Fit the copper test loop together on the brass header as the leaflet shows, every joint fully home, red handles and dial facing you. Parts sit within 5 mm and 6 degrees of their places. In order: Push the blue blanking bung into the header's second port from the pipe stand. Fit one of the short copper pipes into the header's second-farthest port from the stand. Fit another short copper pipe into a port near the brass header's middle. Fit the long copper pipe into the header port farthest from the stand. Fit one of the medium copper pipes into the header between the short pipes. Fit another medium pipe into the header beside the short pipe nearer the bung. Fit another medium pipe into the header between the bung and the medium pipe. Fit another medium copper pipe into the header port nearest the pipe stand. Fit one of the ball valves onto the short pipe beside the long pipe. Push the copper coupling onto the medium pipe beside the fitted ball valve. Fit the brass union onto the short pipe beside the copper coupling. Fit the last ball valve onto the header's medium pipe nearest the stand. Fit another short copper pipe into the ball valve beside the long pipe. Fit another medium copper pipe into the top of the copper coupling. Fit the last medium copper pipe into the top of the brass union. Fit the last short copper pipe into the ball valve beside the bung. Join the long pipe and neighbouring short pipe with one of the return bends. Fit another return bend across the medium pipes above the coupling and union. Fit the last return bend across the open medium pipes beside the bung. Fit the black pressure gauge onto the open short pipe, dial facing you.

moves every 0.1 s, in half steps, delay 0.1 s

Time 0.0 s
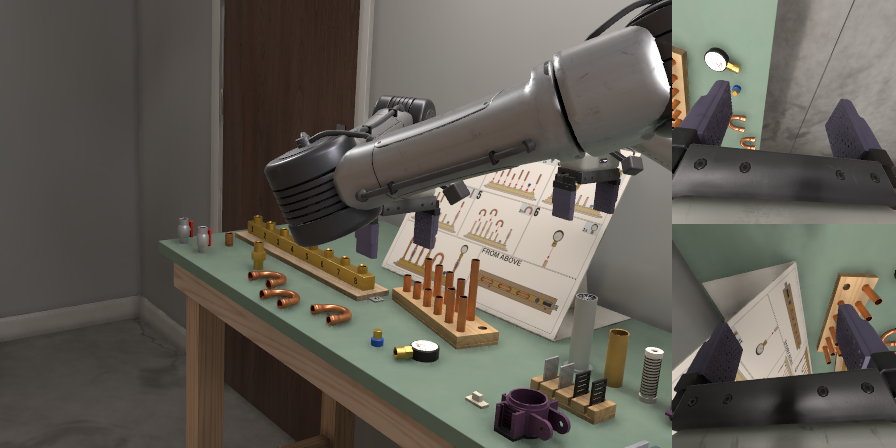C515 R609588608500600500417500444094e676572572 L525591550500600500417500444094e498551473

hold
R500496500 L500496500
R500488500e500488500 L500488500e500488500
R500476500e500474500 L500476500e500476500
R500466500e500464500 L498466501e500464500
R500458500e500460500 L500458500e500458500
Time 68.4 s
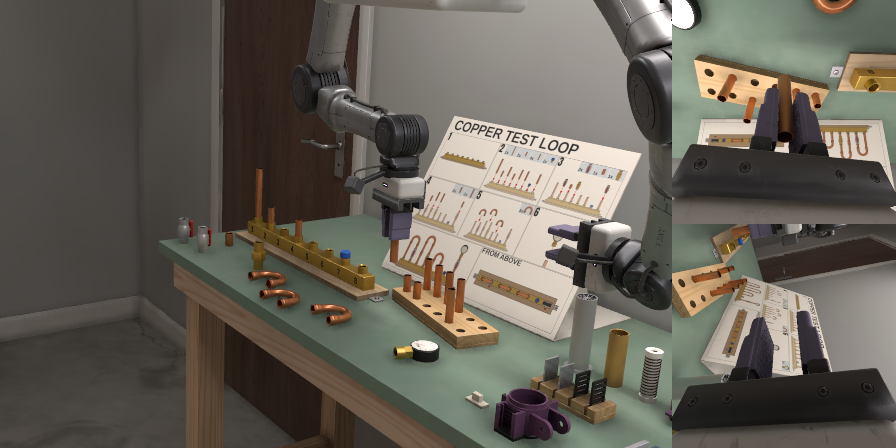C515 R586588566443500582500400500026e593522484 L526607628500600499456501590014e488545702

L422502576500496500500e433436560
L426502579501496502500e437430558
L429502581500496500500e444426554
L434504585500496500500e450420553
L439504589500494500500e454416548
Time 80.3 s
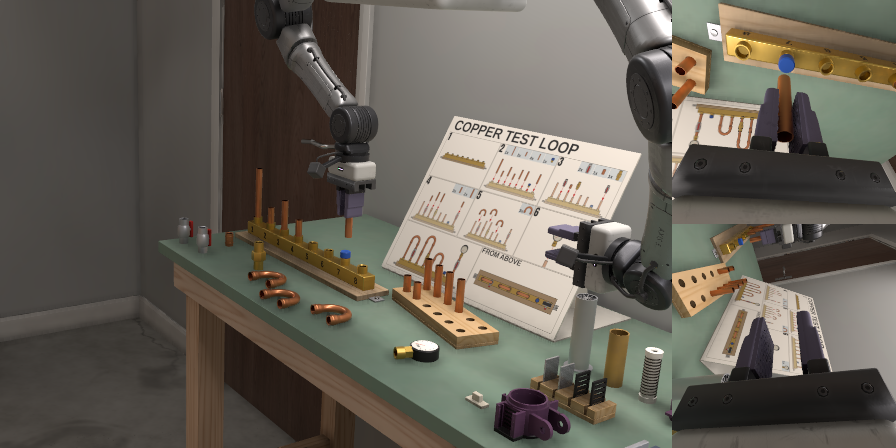C515 R586589566443500582500400500026e593522484 L508611680500600500443500582014e469509729

L441498581
L449504572
L457512560
L473520537
L489520516
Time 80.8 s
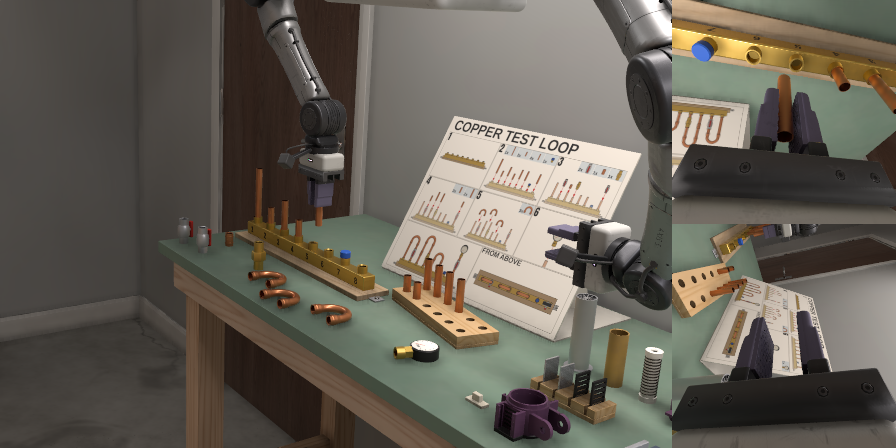C515 R586589566443500582500400500026e593522484 L494612699500600500444500583014e463498731

L499514505
hold
hold
hold
L500514500
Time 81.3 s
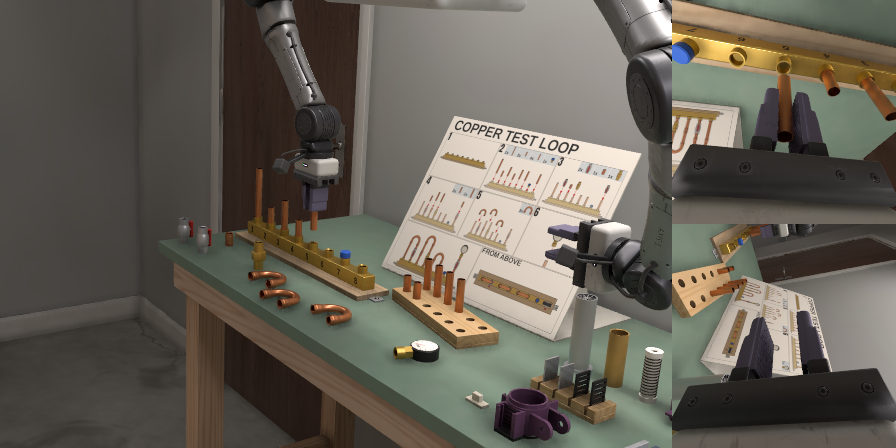C515 R586589566443500582500400500026e593522484 L494615700500600500444500583014e464499731

L500528500
L501530497498500501500e516522500
L500524500
L501518502
L497516499
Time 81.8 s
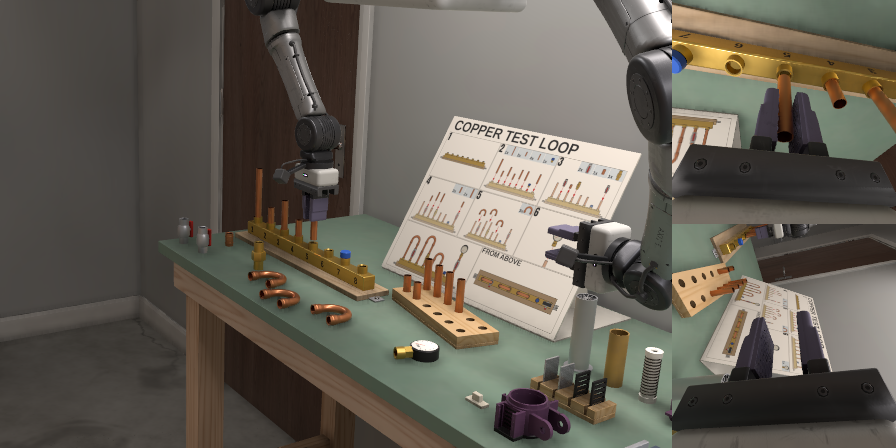C515 R586588566443500582500400500026e593522484 L494621700500600500444500583014e467504730

L500516500
L499516498
L499516498
L500514500
L500508500
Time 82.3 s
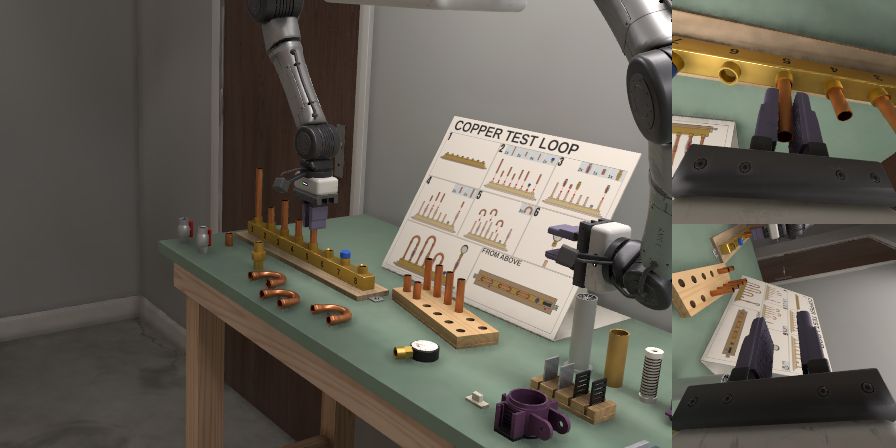C515 R586588566443500582500400500026e593522484 L494625700500600500444500583014e468507729

hold
hold
L500500500
hold
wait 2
L500500500500500500513
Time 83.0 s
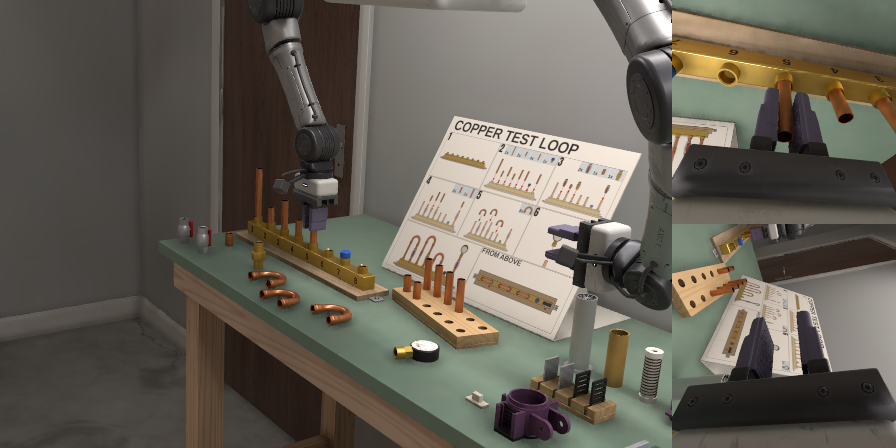C515 R586588566443500582500400500026e593522484 L494625700500600500444500583014e468507729

hold
hold
hold
hold
hold
L500494500
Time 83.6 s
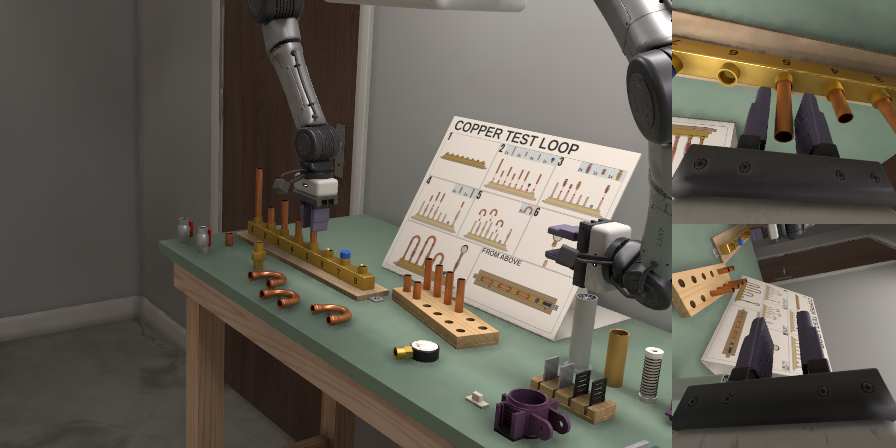C515 R586588566443500582500400500026e593522484 L494625700500600500444500583027e468507729

L500478500
L500460500
L500446500
L504440495500500500503
L512436486500502500500
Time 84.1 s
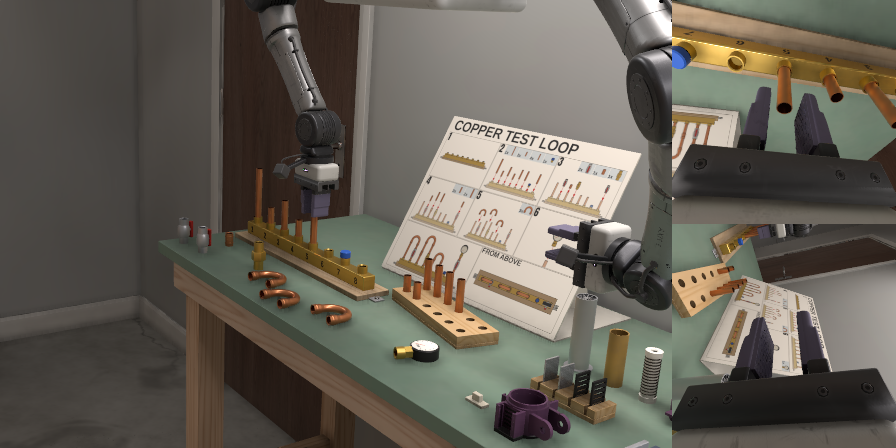C515 R586589566443500582500400500026e593522484 L494614700500600500444500583027e464498731

L526442473500504500500
L540458458500504500500
L554478442500504500500
L563498430500506500500
L569508424500508500500e546572491
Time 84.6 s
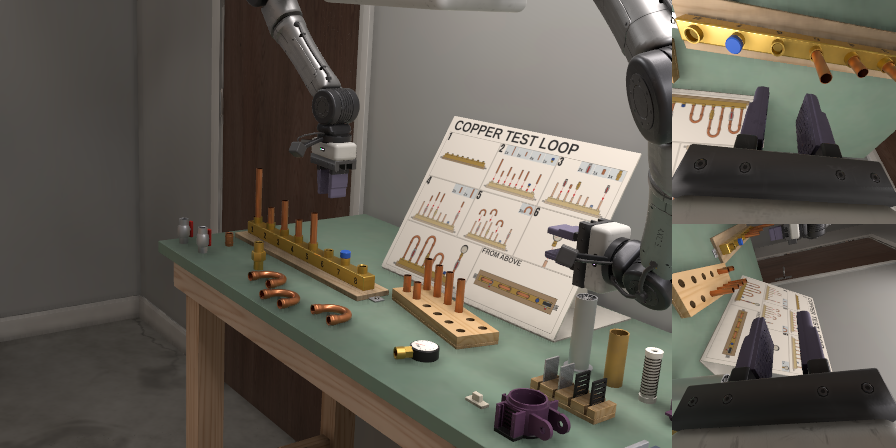C515 R586589567443500582500400500026e593522484 L506605687500600500447500585030e466502731

L571512423500506500500e555578486
L570514426500506500500e558580480
L569514424500506500500e560580472
L569514424500506500500e562576468
L569514424499508498500e565574461
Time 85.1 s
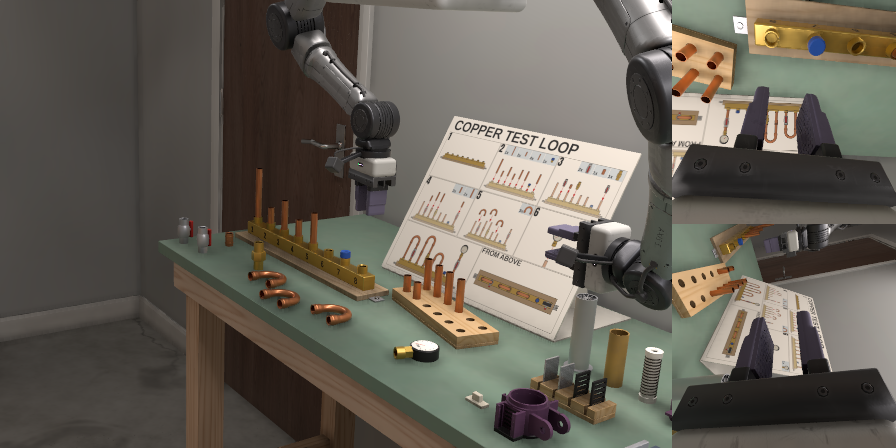C515 R586588566443500582500400500026e593522484 L525608666500600500453500588030e483524724

L569514424499508498500e568570458
L569514424500506500500e571566451
L572514425500506500500e572560448
L570514426500506500500e571556444
L570514426500506500500e572550441
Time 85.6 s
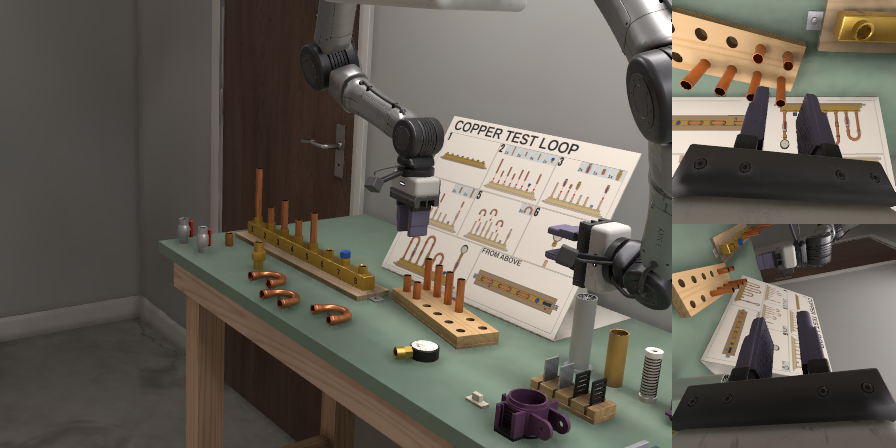C515 R586589566443500582500400500026e593522484 L545612645500600500458500591030e502541711

L569514424500506500500e572544437
L567516428500506500500e567536437
L557522436500504500500e558528440
L545526450
L525526471500502500500
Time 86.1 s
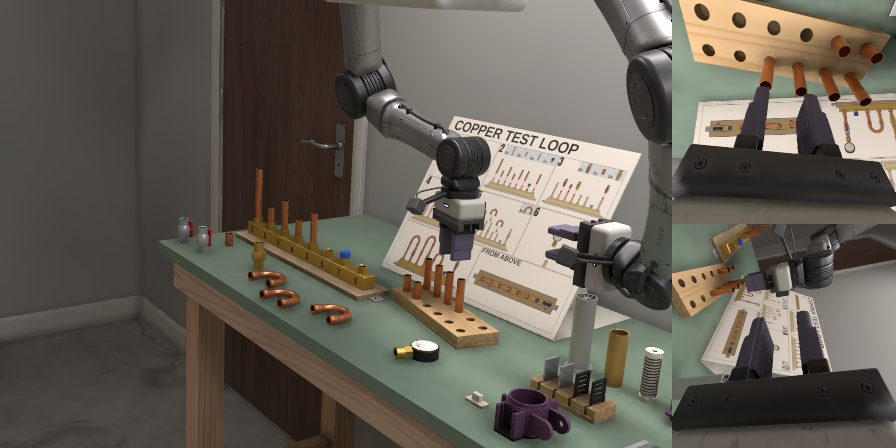C515 R586588566443500582500400500026e593522484 L561618627500600500462500593030e519551694

L510522489
hold
hold
hold
hold
L500520500
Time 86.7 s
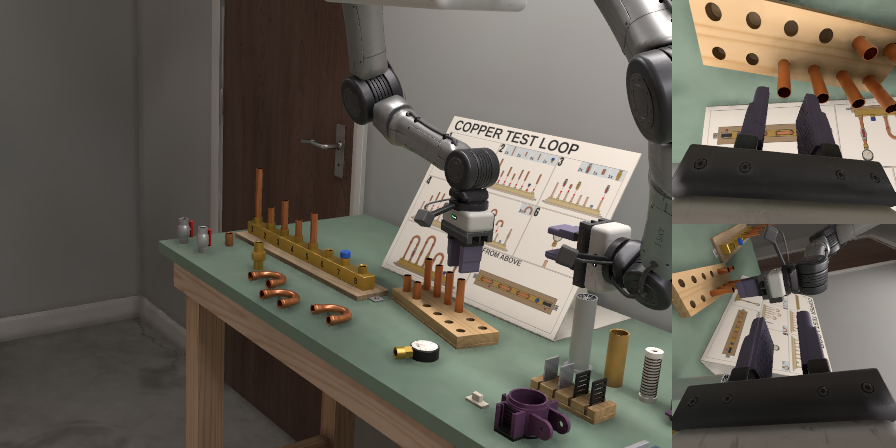C515 R586589566443500582500400500026e593522484 L563620626500600500463500593030e520552692

L500540500
L499546498
L500544500499500498500
L500540500
L500532500
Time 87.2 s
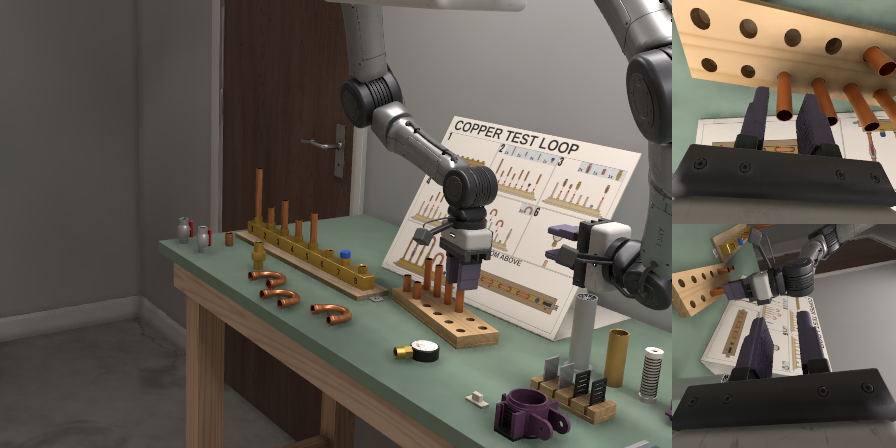C515 R586588566443500582500400500026e593522484 L563631626500600500463500593030e520553688

L500518500e507502496
hold
hold
L500498500500500500470
hold
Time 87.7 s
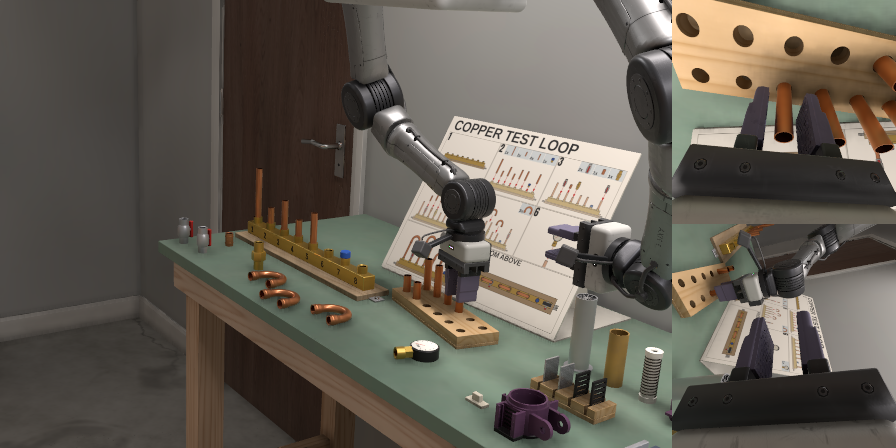C515 R586588566443500582500400500026e593522484 L562634626501600500463500593030e521554687

L500500500
hold
hold
hold
L500496500
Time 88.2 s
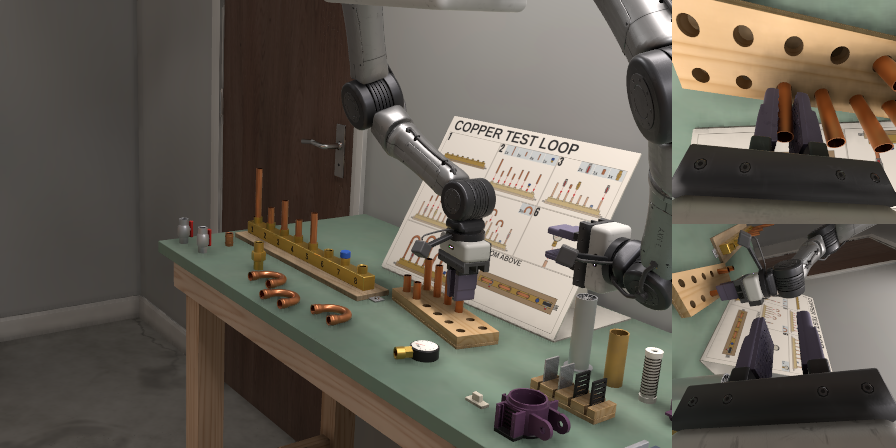C515 R586589566443500582500400500026e593522484 L563634626501600500463500593014e520554687

L500478500
L498458501
L493438504
L481426507500498500500e487486533
L459432517501496502500
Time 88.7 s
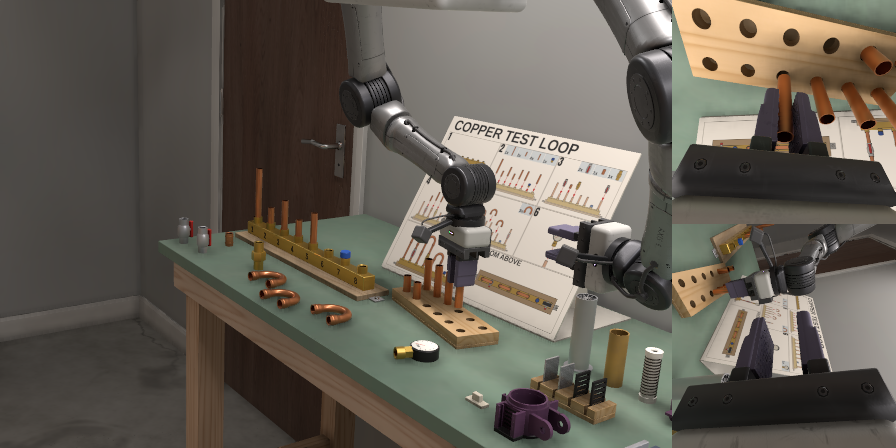C515 R586588566443500582500400500026e593522484 L561623626501600500463501593014e518551693

L438448525501494502500
L417468533500492500500
L404482538500492500500e421474547
L397492542500492500500e421468547
L399496546500494500500
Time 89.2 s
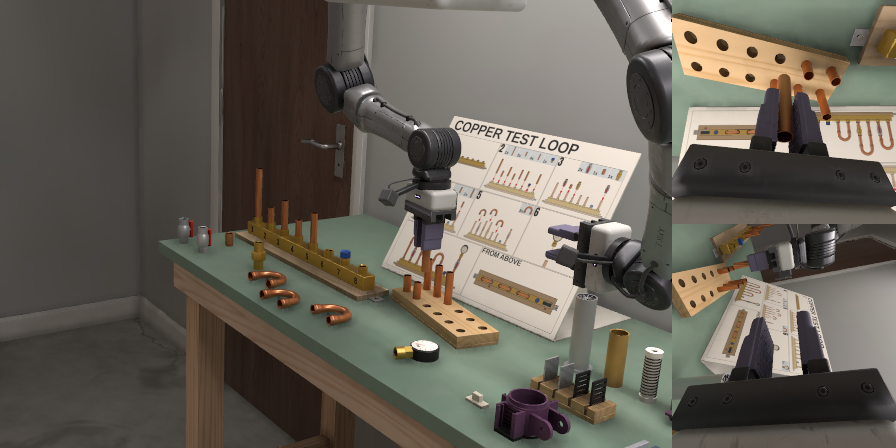C515 R586588566443500582500400500026e593522484 L541613635501600500457500590014e500545705

L403496552500494500500
L410496560500492500500
L421496570500492500500e433436551
L429494581501492502500e444428554
L443494592501492502500
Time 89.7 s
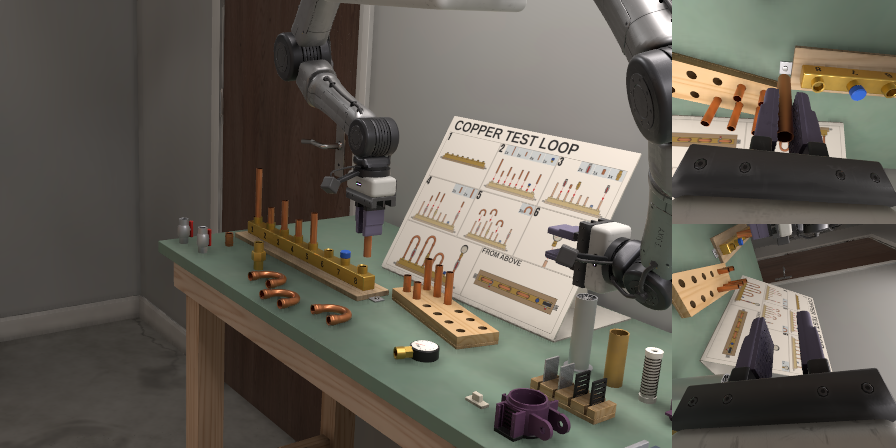C515 R586588566443500582500400500026e593522484 L516611651501600500451501587014e479529718

L452496596500494500500
L462496601500494500500
L469498602500492500500
L474504594500494500500
L477512579500496500500
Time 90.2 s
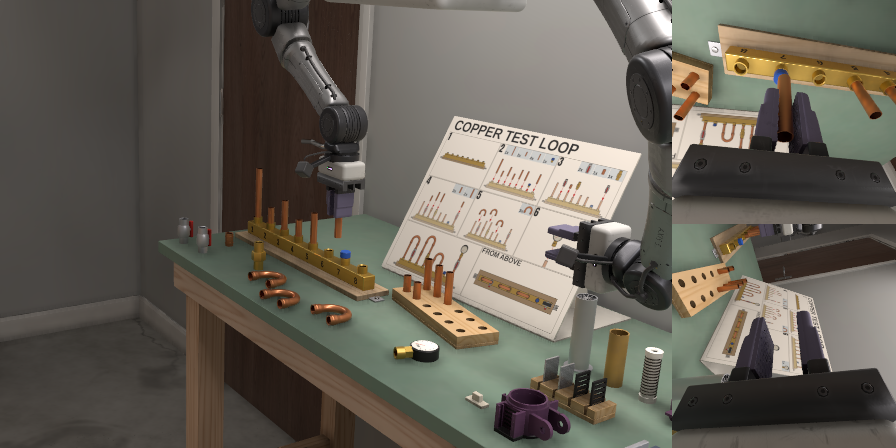C515 R586589566443500582500400500026e593522484 L505611678500600500445500583014e469509729

L486518550e500478512
L494522525
L500514507
hold
hold
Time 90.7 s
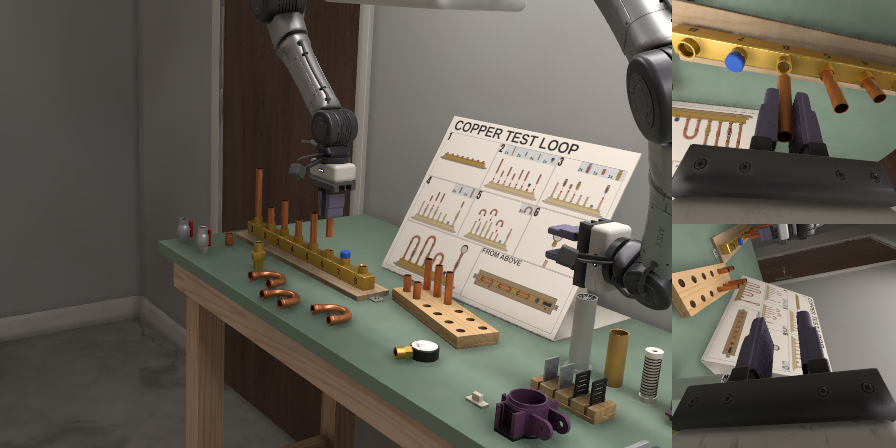C515 R586589566443500582500400500026e593522484 L502615688500600500444500583014e469506730

L500500500
L500504500
L500514500
L500526500
L500530500
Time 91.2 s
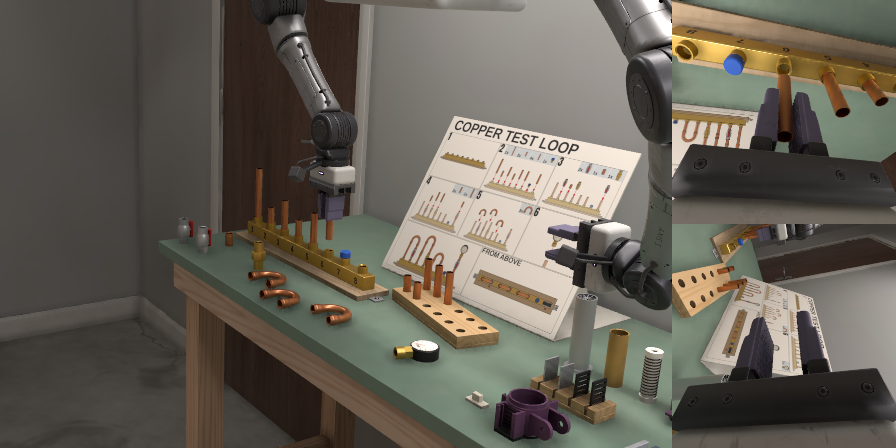C515 R586589566443500582500400500026e593522484 L502618688500600500444500583014e470509729

L500524500
L502518499
L501516502
L500516500
L499516498
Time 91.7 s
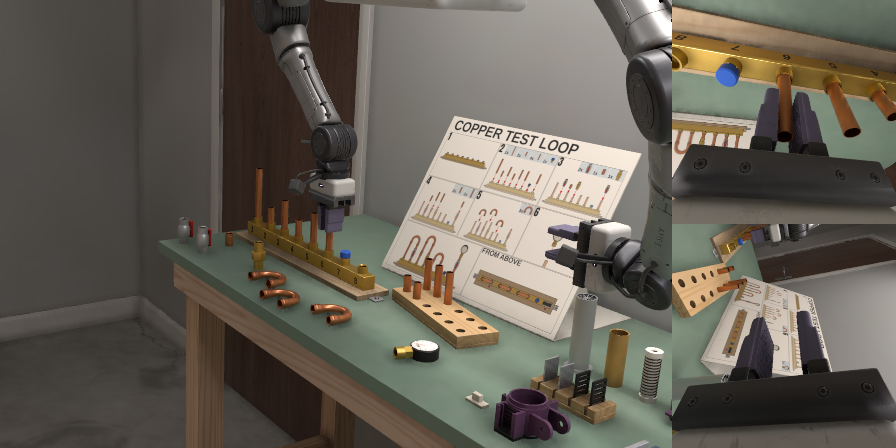C515 R586588566443500582500400500026e593522484 L502623688500600500444500583014e471513728

L500516500
L500514500
hold
L499506498
hold
hold
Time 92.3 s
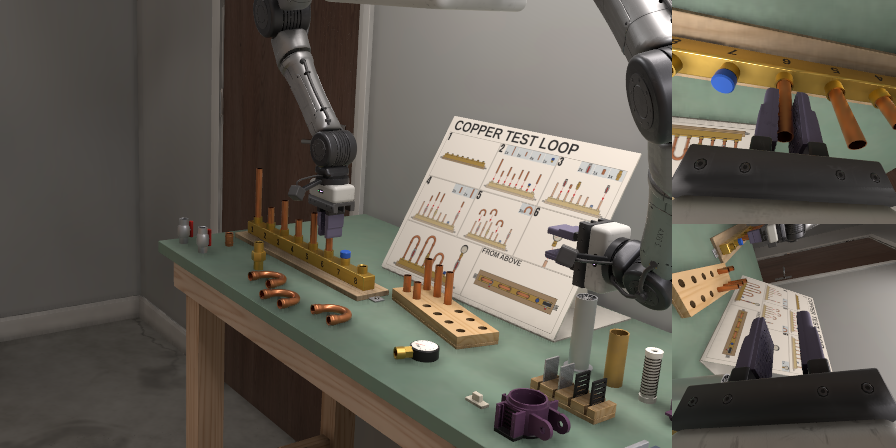C515 R586589567443500582500400500026e593522484 L502625688500600500444500583014e472514727

L500500500
hold
hold
hold
L500500500500500500513
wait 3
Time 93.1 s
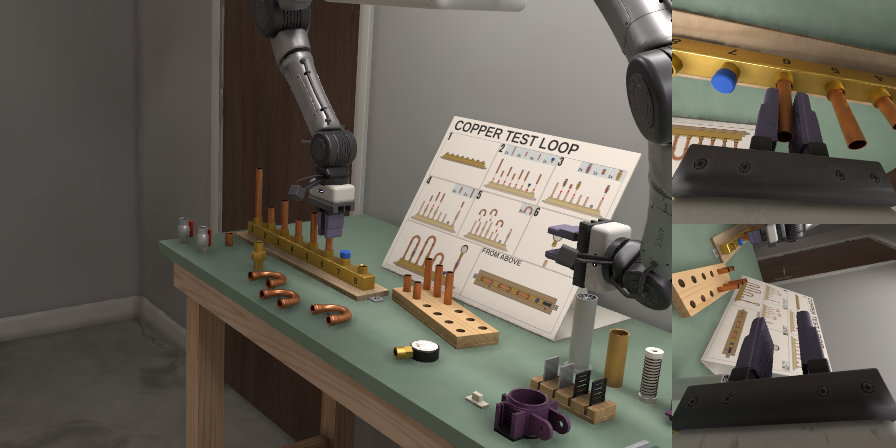C515 R586588566443500582500400500026e593522484 L502625688500600500444500583016e472514727

hold
hold
L500494500
L499478498
L500462500
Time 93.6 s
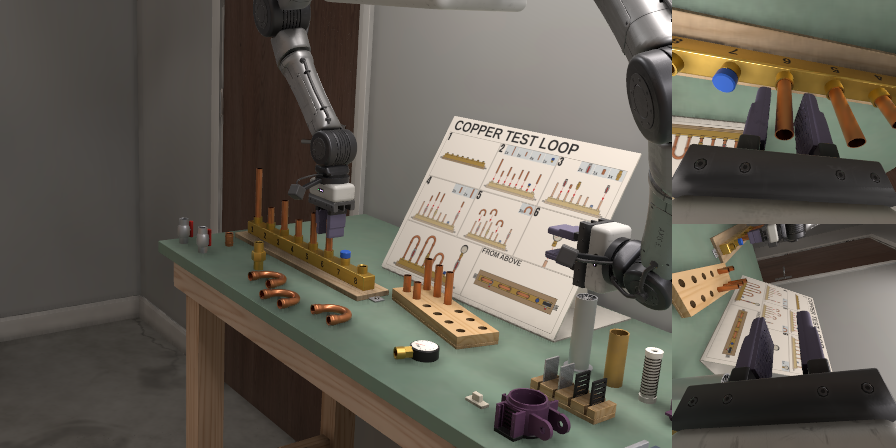C515 R586588566443500582500400500026e593522484 L502623688500600500444500583027e471513727

L500448500
L505440497500502500503
L512438488
L526444478500504500500
L540460462500506500500
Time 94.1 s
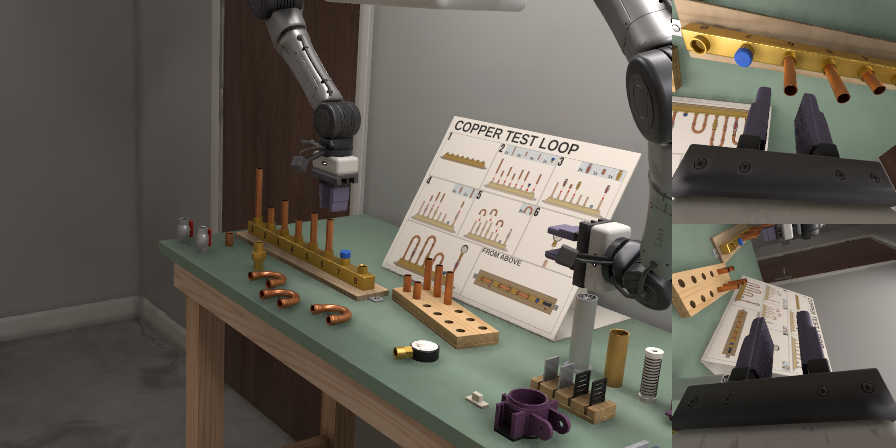C515 R586589566443500582500400500026e593522484 L505607685500600500445500584028e468504730

L556480449500506500500e535538496
L567498437500506500500e551562488
L576510432500508500500e561576481
L575516430500508500500e565578473
L573518431500508500500e569574467
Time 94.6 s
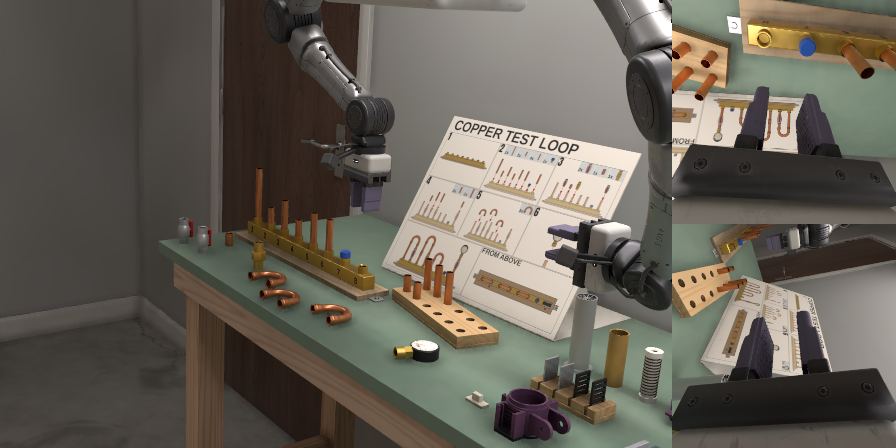C515 R586588566443500582500400500026e593522484 L523607668500600500451500587030e481521726

L573518431500508500500e571572463
L575518430500508500500e573568459
L576518432500508500500e575562454
L576518432500508500500e574554449
L573520431499510498500e575548446
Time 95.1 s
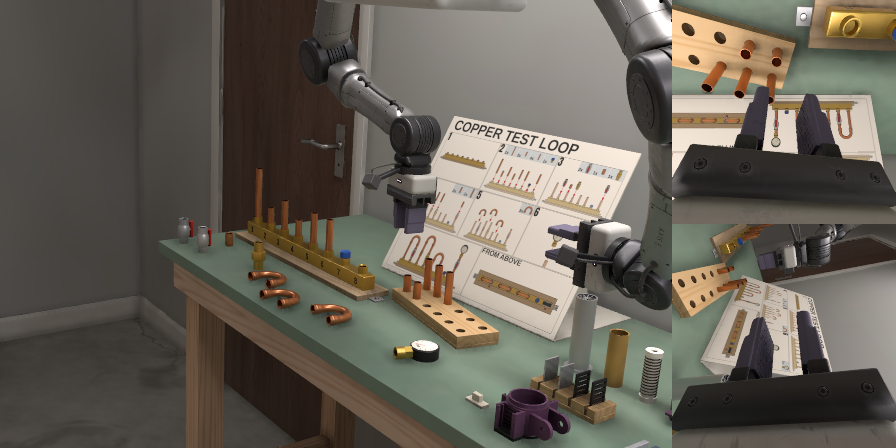C515 R586588566443500582500400500026e593522484 L544612650500600500458500591030e502539714

L570522433499508498500
L561526443500506500500
L548528455
L527526475
L510522489
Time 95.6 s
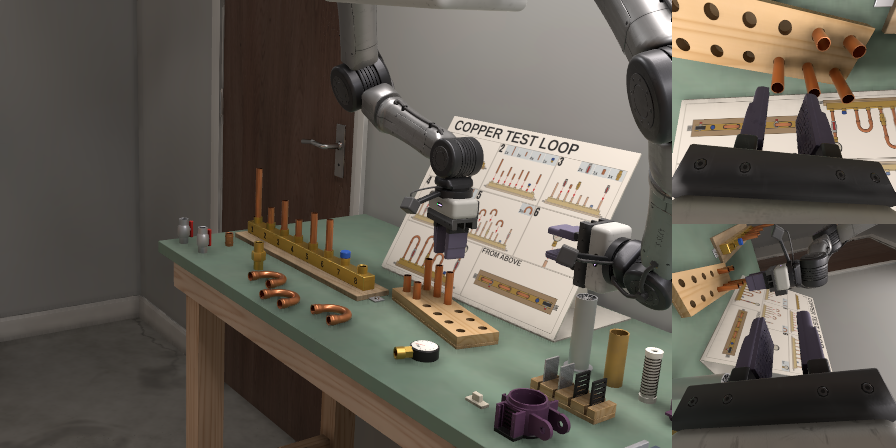C515 R586588566443500582500400500026e593522484 L558619636500600500463500593030e516547701

hold
L500502500
hold
hold
L500520500
L500540500e508506490
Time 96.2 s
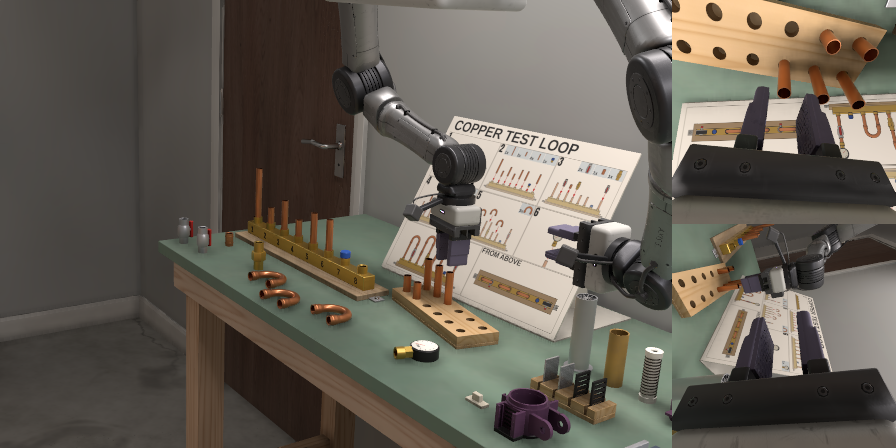C515 R586589567443500582500400500026e593522484 L559622636500600500462500593030e516548699

L500546500e509506488
L501544502500502500500
L500540500
L499532498
L500516500
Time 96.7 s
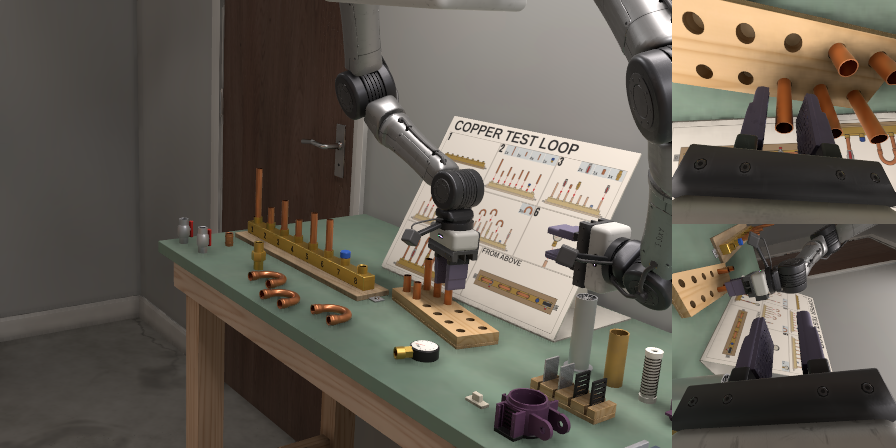C515 R586589566443500582500400500026e593522484 L559634635500600500463500593030e517550695

hold
L501500502
L500500500500500500470
hold
hold
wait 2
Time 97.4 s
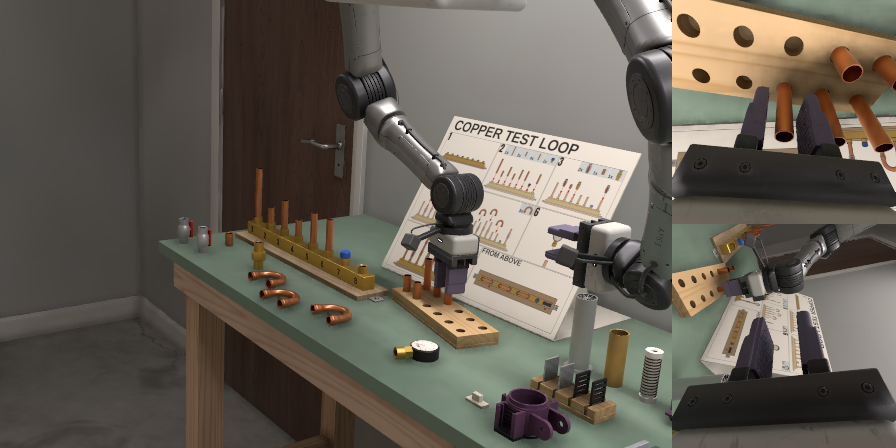C515 R586589566443500582500400500026e593522484 L559634636500600500463500593025e517550695

hold
hold
hold
L500490500
L500468500
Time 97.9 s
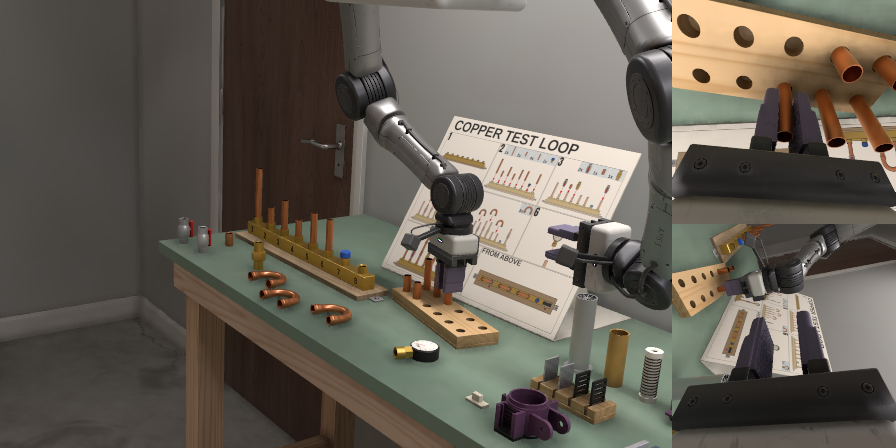C515 R586589566443500582500400500026e593522484 L559634635500600500463500593014e517550695

L499446503500498500500
L496428505500496500500e493484532
L486420508500494500500e488480535
L475420517500492500500e476480538
L461434528501490502500e462478541
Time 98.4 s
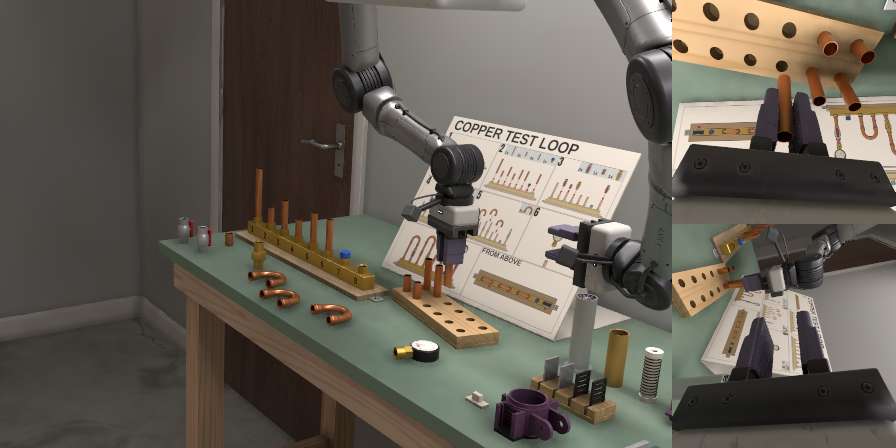C515 R586588566443500582500400500026e593522484 L557616637501600500460501592014e513546704

L448454538501490502500e448474542
L434476546500490500500e435466543
L420494554500490500500e422460546
L412504559500488500500e417454544
L408508561500488500500e415448541
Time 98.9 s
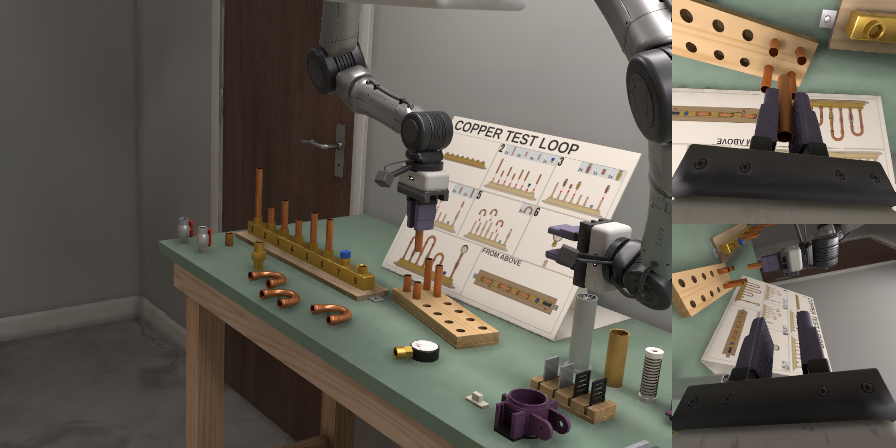C515 R586589566443500582500400500026e593522484 L539608649500600500451500587014e495536716

L413512558500490500500e424448533
L424518552500490500500
L446522539
L469526523
L489522509
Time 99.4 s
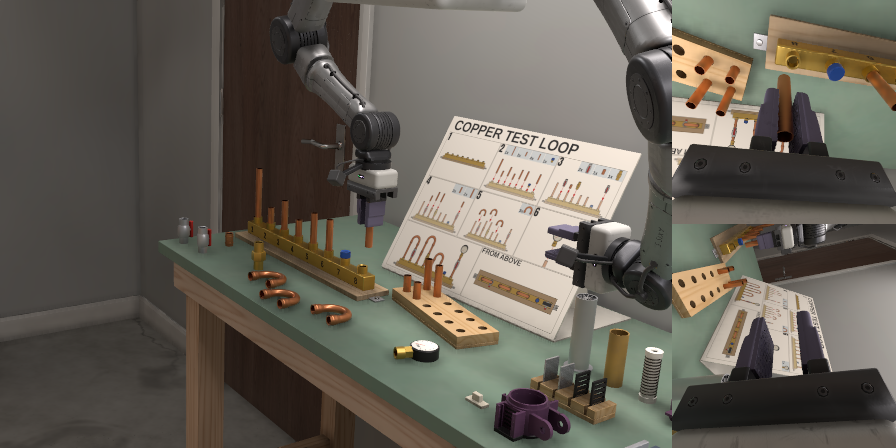C515 R586589567443500582500400500026e593522484 L520613662500600500444500583014e480526722

hold
hold
hold
L500514500
L500528500501500502500
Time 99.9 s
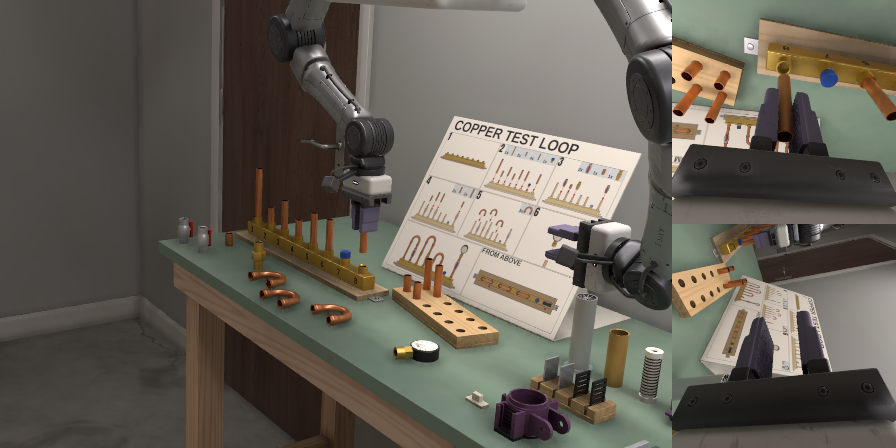C515 R586589566443500582500400500026e593522484 L519615663500600500444500583014e480527721

L500530500
L502524499
L500518500
L500516500
L500516500
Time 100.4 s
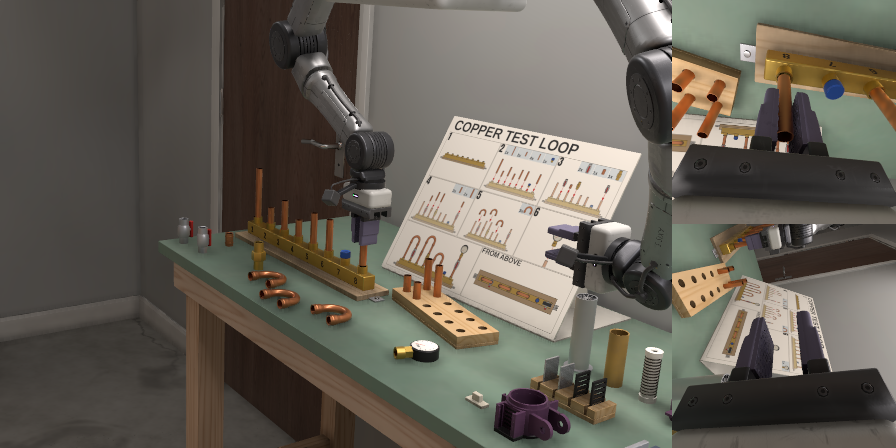C515 R586588566443500582500400500026e593522484 L519622663500600500444500583014e482530719

L500516500
L500514500e509504499
L500514500
L500508500
hold
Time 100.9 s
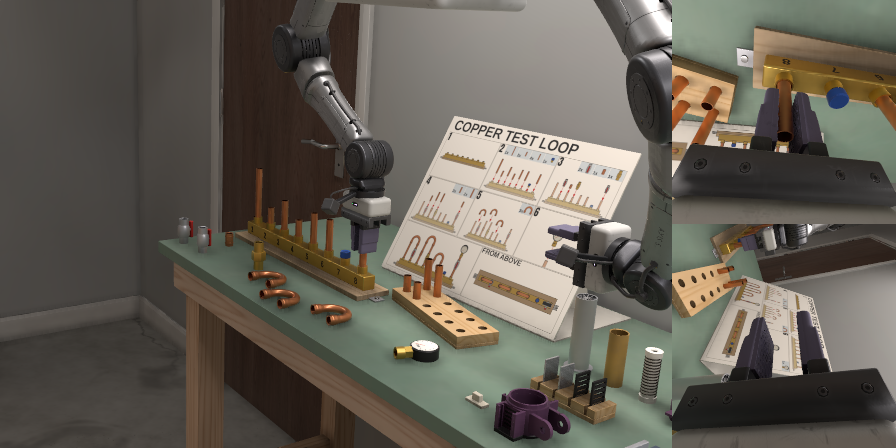C515 R586589567443500582500400500026e593522484 L519625663500600500445500583014e483531718

hold
L500500500
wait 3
L500500500500500500513
hold
hold
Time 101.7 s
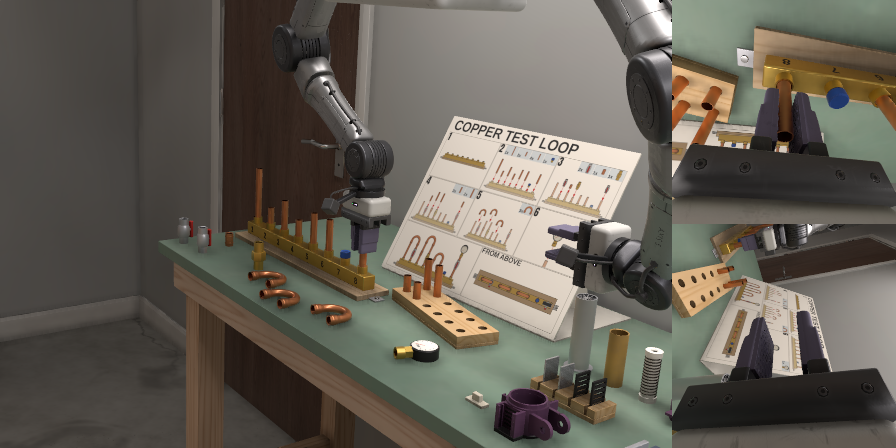C515 R586588566443500582500400500026e593522484 L519625663500600500445500583017e483531718

hold
hold
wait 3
L500482500
L500460500
L498444501
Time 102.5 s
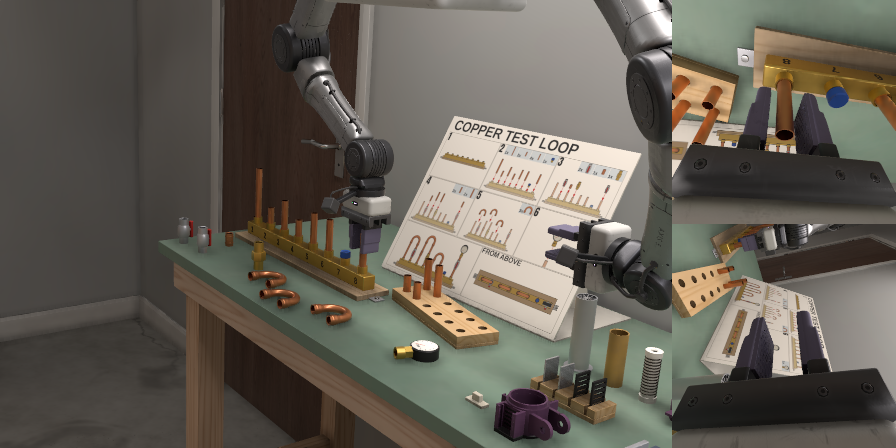C515 R586588566443500582500400500026e593522484 L519622663500600500445500583027e482529719

L495436503500504500509
L484436512500516500500
L468442524500528500500
L446460539500544500500e473434537
L430482551500560500500
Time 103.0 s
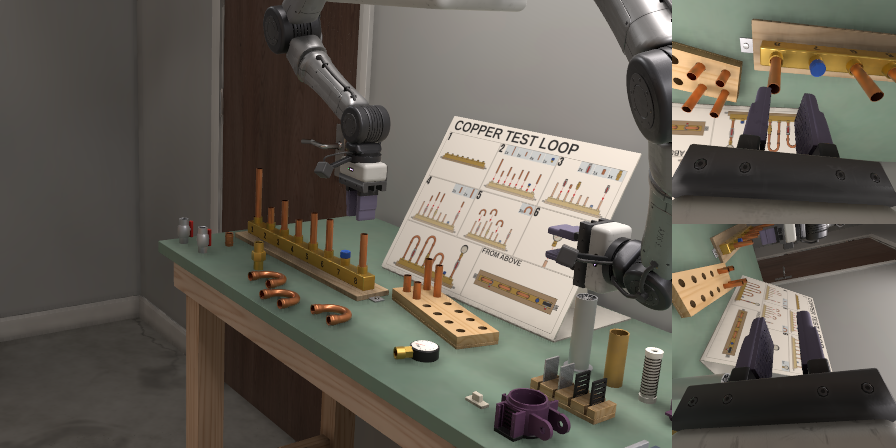C515 R586588566443500582500400500026e593522484 L514606667500600500458500591029e475516727

L422500557500566500500
L418510558498568501500
L419516559500568500500
L421516558500568500500
L420516557500568500500
